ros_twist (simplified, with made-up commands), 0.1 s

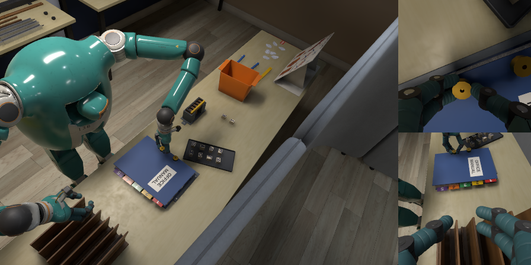R 399 -257 270, 0 68 -73, 100 -5 -4, 29, tips 0 -24 145, 12 23 146, -12 23 146. L 368 186 53, 1 0 -100, 90 -43 1, 14, tips 0 15 145, 12 -15 146, -12 -17 146. Base. Camera 811 -409 1152, -26 56 -78, 80 58 15

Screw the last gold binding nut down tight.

right_twist: {linear: {x: 0.000, y: 0.000, z: 0.000}, angular: {x: 0.00, y: 0.00, z: 0.00}}
right_gripper: {position: 0.029}
right_thumb: {thumb_x: 0.000, thumb_y: 0.000, thumb_z: 0.000}
right_index: {index_x: 0.000, index_y: 0.000, index_z: 0.000}
right_middle: {middle_x: 0.000, middle_y: 0.000, middle_z: 0.000}
left_twist: {linear: {x: 0.000, y: -0.003, z: 0.001}, angular: {x: 0.00, y: 0.01, z: -1.62}}
left_gripper: {position: 0.000}
left_thumb: {thumb_x: 0.000, thumb_y: 0.000, thumb_z: 0.000}
left_index: {index_x: 0.000, index_y: 0.000, index_z: 0.000}
left_middle: {middle_x: 0.000, middle_y: 0.000, middle_z: 0.000}
cmd_vel: {linear: {x: 0.000, y: 0.000}, angular: {z: 0.00}}
